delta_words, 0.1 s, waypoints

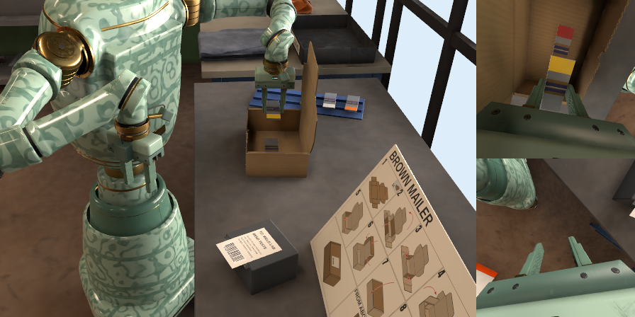R -209 633 865, 0 100 -1, 86 0 -51, 50. L 104 684 1302, -1 100 1, -100 -1 3, 40. Base. Camera 794, 0 55 83, 100 0 0

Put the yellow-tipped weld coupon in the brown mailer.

R right 0 tipaway 0 L left 2 down 33 near 41 tipnear 1 cw 4 close 10 B500500500
